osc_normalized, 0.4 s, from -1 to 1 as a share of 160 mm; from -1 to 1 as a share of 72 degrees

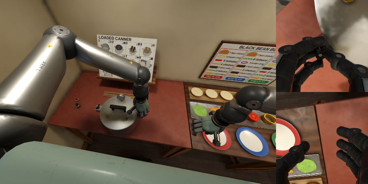R 354 -297 1008, 1 1 -100, 6 100 1, 45, tips 0 -30 145, 23 32 147, 0 32 147, -23 33 147. L 428 44 976, -2 -1 -100, 64 77 -2, 11, tips 0 13 143, 23 -4 145, 0 -16 146, -23 -3 146. Base. Camera 128 10 1589, 59 10 -80, 16 -99 0

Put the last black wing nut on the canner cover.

[0.000, 0.000, 0.000, 0.000, 0.000, 0.000, 0.28, 0.000, 0.000, 0.000, 0.000, 0.000, 0.000, 0.000, 0.000, 0.000, 0.000, 0.000, 0.000, 0.002, -0.004, 0.035, 0.000, 0.000, 0.000, 1.00, 0.000, 0.006, 0.010, 0.000, -0.007, 0.009, 0.000, 0.009, -0.007, 0.000, 0.000, 0.000, 0.000, 0.000, 0.000]
